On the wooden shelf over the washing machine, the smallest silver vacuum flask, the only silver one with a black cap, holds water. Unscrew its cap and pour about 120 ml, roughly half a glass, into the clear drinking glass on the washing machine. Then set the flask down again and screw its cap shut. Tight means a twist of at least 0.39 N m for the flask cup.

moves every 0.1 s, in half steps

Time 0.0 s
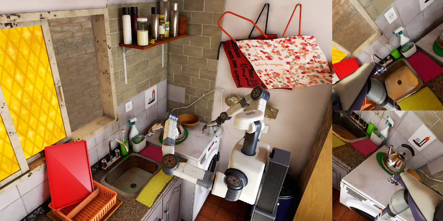C527 R595761649500600500414500550096t515488623i521606624m504606625r487607622l472604602e664653607 L490724582500600500587500450096t515512623i521394624m504394625r487393622l472396602e507709493

hold
R500498500 L500498500
R500492500e500492500 L500492500e500492500
R500482500e500482500 L500482500e500482500
R500472500e498472501 L500472500e500472500
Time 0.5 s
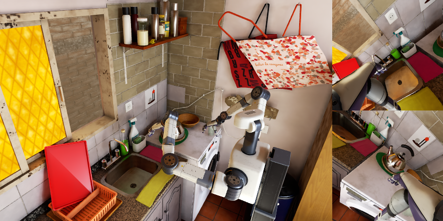C527 R595759649500600500414500550096t515488623i521606624m504606625r487607622l472604602e664652607 L490722582500600500587500450096t515512623i521394624m504394625r487393622l472396602e507708493

R500466500e499464503 L500466500e500466500
R500460500e501458502 L500458500e500458500
R500452500e501456497 L500452500e500454500
R500444500e506452492 L500444500e503450501
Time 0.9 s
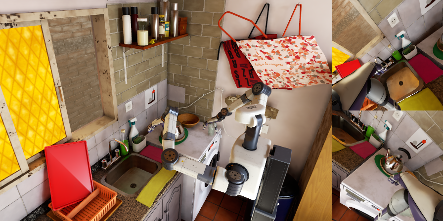C527 R595751649500600500414500550096t515488623i521606624m504606625r487607622l472604602e664643607 L490713582500600500587500450096t515512623i521394624m504394625r487393622l472396602e507699493

R500446500e504454492 L502448499e501452502
R500458500e500458500 L502458499e500458500
R500462500e499460503 L500464500e500460500
R500460500e501458502 L498460501e500458500
